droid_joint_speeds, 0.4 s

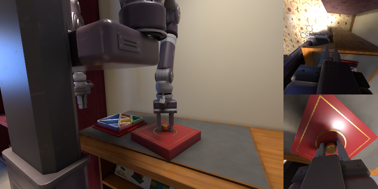R joints -6 48 55 102 0 -25 -23, 247 -169 62, 1 0 -100, 47 -88 0, 41. L joints 48 41 43 112 1 -16 36, 214 357 116, 0 0 -100, 99 -10 0, 16. Torso joints 885. Base. Camera -289 -400 300, 83 53 -15, 54 -84 -4

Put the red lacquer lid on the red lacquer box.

[0.00, -0.07, -0.01, 0.06, 0.00, 0.01, 0.00, 0.99, 0.00, 0.00, 0.00, 0.00, 0.00, 0.00, 0.00, 0.83, 0.000, 0.000, 0.000, 0.000]
